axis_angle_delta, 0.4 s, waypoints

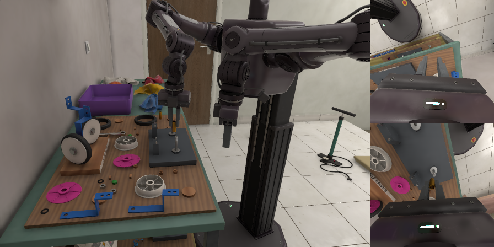R 404 25 158, 0 0 -100, -83 56 0, 14. L 336 264 184, 0 0 -100, 63 77 0, 24. Base. Camera 745 812 531, -40 -82 -40, -90 43 2

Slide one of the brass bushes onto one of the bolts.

right position: -0.9 -0.1 -1.7; gripper: 0.9
left rotation: 0.98 0.00 -0.20 0.1
